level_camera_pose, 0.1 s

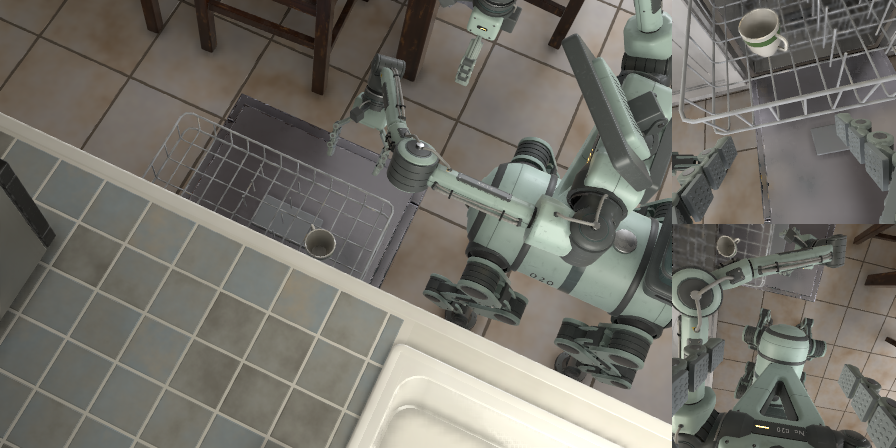R 329 1301 875, 0 100 0, 43 0 90, 116. L 146 1792 898, -26 77 -58, -90 2 43, 104. Camera 2378, 5 92 38, 100 -6 0
R582825469500600500543500590116 L536948474474577442410502543104

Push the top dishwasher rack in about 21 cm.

L538955479473579444410500543104
